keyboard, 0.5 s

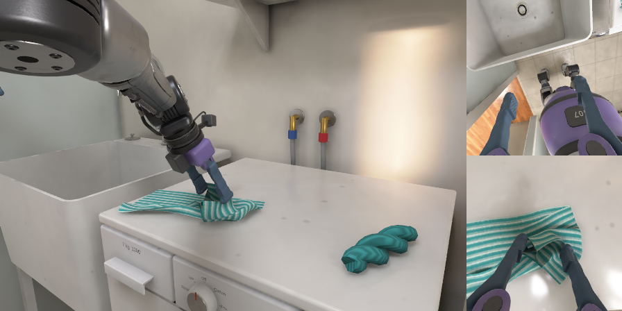R -47 224 615, 34 88 33, 69 0 -72, 60. L -563 21 743, 0 100 0, 81 0 -59, 100. Camera 273, -1 24 97, 100 2 0

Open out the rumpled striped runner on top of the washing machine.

R> f3 s1 x10
